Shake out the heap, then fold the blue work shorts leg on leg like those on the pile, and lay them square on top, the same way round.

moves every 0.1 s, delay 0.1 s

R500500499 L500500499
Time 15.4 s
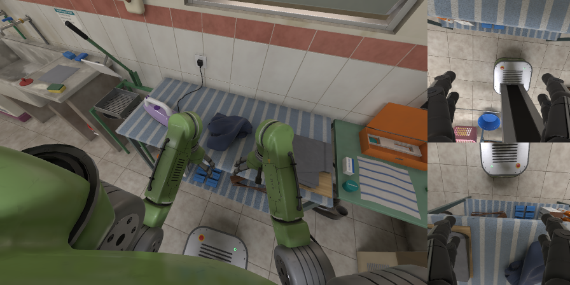C556 R538649312500600500404500528126t518426647i518574647m482574647r482426647e547614241 L479649321500600500596500471126t518574647i518426647m482426647r482574647e452613254

B503502499
B511508497
B523516494
B535524491
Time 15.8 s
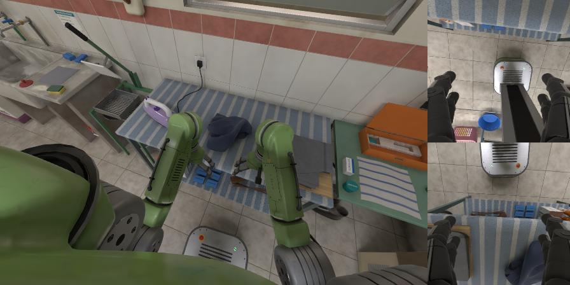C556 R538648313500600501404499528126t518426647i518574647m482574647r482426647e547614242 L479648322500600500596500472126t518574647i518426647m482426647r482574647e452613255

L497502507 B545529488
B551534486
B554536485
B554536486
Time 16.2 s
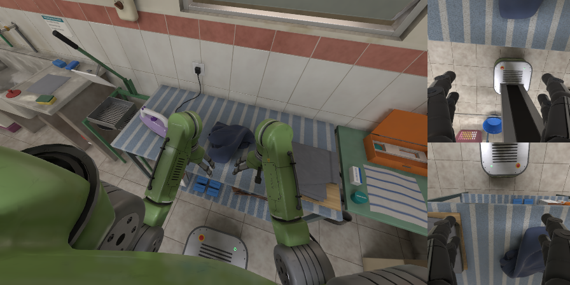C556 R538649313500600500404500528126t518426647i518574647m482574647r482426647e548614239 L479649321500600500596500472126t518574647i518426647m482426647r482574647e453613251

B552534486
R501498496 B545530488
B537525489
B527519493
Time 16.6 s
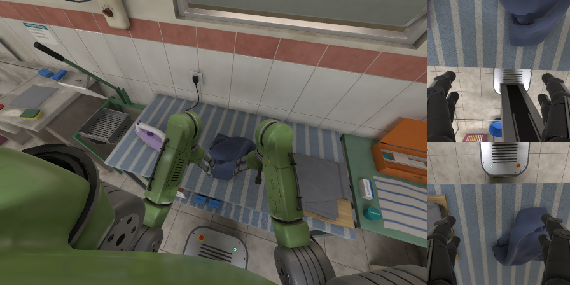C556 R538649311500600500404500528126t518426647i518574647m482574647r482426647e548614237 L479649320500600499596500472126t518574647i518426647m482426647r482574647e453612250

B516511496
hold
hold
hold
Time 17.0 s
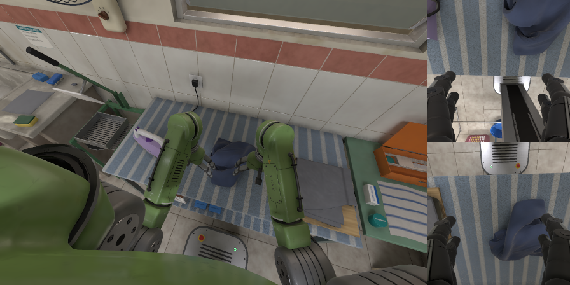C556 R538648311500600500404500528126t518426647i518574647m482574647r482426647e548613238 L479649319500600499596500471126t518574647i518426647m482426647r482574647e452612251

hold
hold
hold
hold
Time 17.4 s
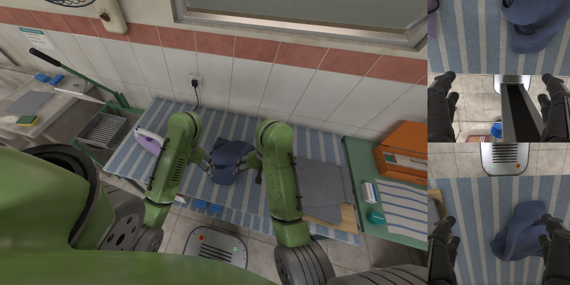C556 R538648313500600500404500528126t518426647i518574647m482574647r482426647e547614242 L479649321500600500596500472126t518574647i518426647m482426647r482574647e452613255

hold
hold
hold
R503502503501497500500t500505500i500495500m500495500r500505500
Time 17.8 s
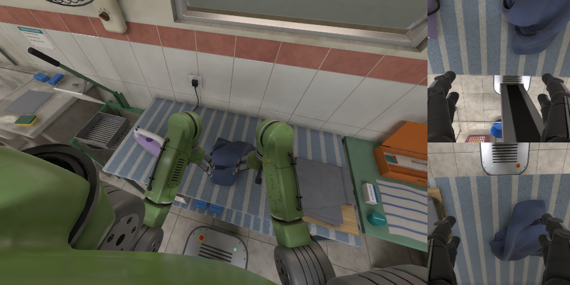C556 R538648312500600500404500528126t518426647i518574647m482574647r482426647e547614241 L479649321500600500596500472126t518574647i518426647m482426647r482574647e452613254

R506506510502493501500t500510500i500490500m500490500r500510500
R509510517504488502500t500512500i500489500m500489500r500511500
R511512521506485502500t500510500i500489500m500489500r500511500e502512507
R512514522506483502500t500507500i500489500m500489500r500511500e502509507
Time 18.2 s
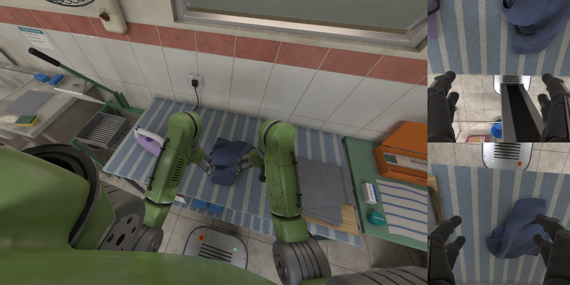C556 R541651317498600503401497517110t518437647i518563647m482563647r482437647e547616243 L479649321500600500596500472126t518574647i518426647m482426647r482574647e452613254

R513514522506483502500t500505500i500489500m500489500r500511500e503510509 Le500499500
R513513522506483502500t500505500i500489500m500489500r500511500
R513513522507483501500t500506500i500489500m500489500r500511500
R512514522507483501500t500507500i500489500m500489500r500511500
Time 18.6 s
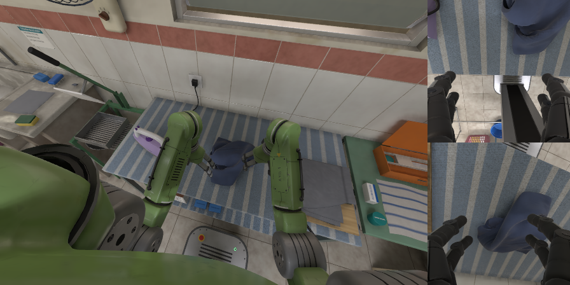C556 R546657327493599510400494492090t518444647i518550647m482550647r482450647e548620248 L479648321500600500596500471126t518574647i518426647m482426647r482574647e452612254

R512514523507484502500t500508500i500489500m500489500r500511500
R513514523506484502500t500509500i500490500m500490500r500510500
R513514522506483502500t500509500i500495500m500495500r500505500
R513514522506483502500t500509500i500496500m500496500r500504500
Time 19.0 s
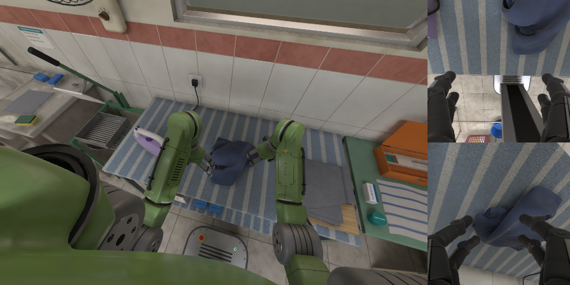C556 R551663337488598516405493469068t518454647i518538647m482538647r482462647e551623252 L479648321500600500596500471126t518574647i518426647m482426647r482574647e452612254

R513514522507483502500t500508500
R513514522507483502500t500505499i500487498m500487498r500513498
R513514522507483502500t500502500i500499500m500499500r500501500
R513514523506483502500t500502500
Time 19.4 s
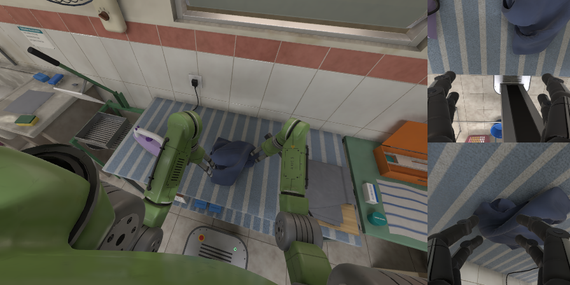C556 R556669347480596520416494446052t518463647i518531646m482531646r482469646e554624259 L479648321500600500596500472126t518574647i518426647m482426647r482574647e452612254

R513514523506484501500t500501500
R513514523506484501500i500503500m500503500r500497500
R512513521507484502500
R510511518506486502500e510505518 Le500499501
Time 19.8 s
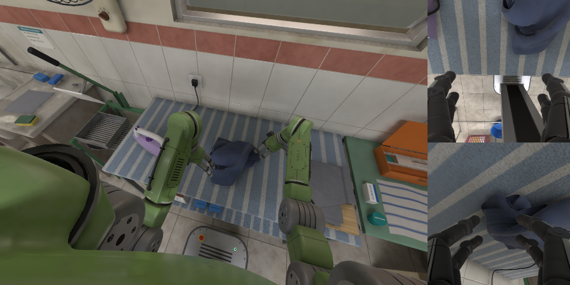C556 R561675357473594522431497427055t518464647i518535647m482535647r482465647e558623267 L479648320500600500596500472126t518574647i518426647m482426647r482574647e452612253

R507508512504490501500e508512515 Le500498501
R504503506502495500500e504509508
Re501504503
hold
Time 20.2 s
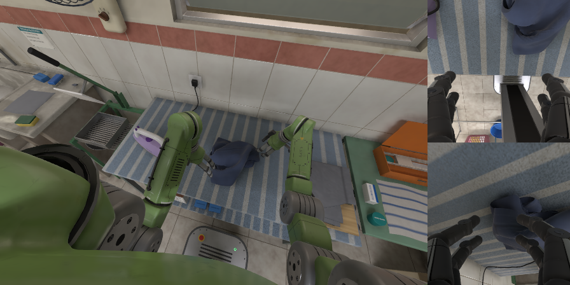C556 R564678361469592523441500419055t518464647i518536647m482536647r482464647e561626273 L479648320500600500596500472126t518574647i518426647m482426647r482574647e451612253

hold
hold
hold
hold
hold
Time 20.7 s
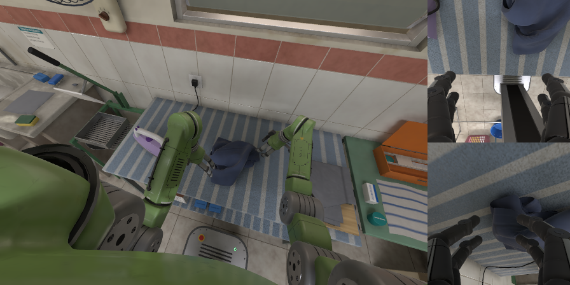C556 R564678361469592523441500420055t518464647i518536647m482536647r482464647e561626273 L479648320500600500596500472126t518574647i518426647m482426647r482574647e452612253

R499499499
hold
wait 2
R498504500t500501500i500499500m500499500r500501500e500504502
R496510502t500509499i500487498m500487498r500513498e499511503 Le501501501
